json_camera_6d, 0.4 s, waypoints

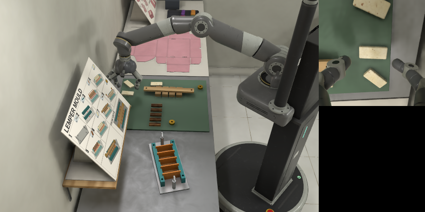R -175 -115 1889, 0 74 68, -99 -11 12, 77, tips 0 -51 176, 30 124 157, 0 49 178, -30 125 157. Base. Camera 1269, -2 -74 -68
{"arm": {"position": [-0.175, -0.115, 1.889], "rotation": [-0.161, 0.669, -0.726, -0.987, -0.106, 0.121], "gripper": 0.077, "thumb": [0.000, -0.051, 0.176], "index": [0.030, 0.124, 0.157], "middle": [0.000, 0.049, 0.178], "ring": [-0.030, 0.125, 0.157]}, "base": [0.000, 0.000, 0.000]}

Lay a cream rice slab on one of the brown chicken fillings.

{"arm": {"position": [-0.178, -0.114, 1.893], "rotation": [-0.161, 0.672, -0.723, -0.987, -0.111, 0.116], "gripper": 0.077, "thumb": [0.000, -0.053, 0.175], "index": [0.030, 0.125, 0.156], "middle": [0.000, 0.049, 0.178], "ring": [-0.030, 0.125, 0.156]}, "base": [0.000, 0.000, 0.000]}
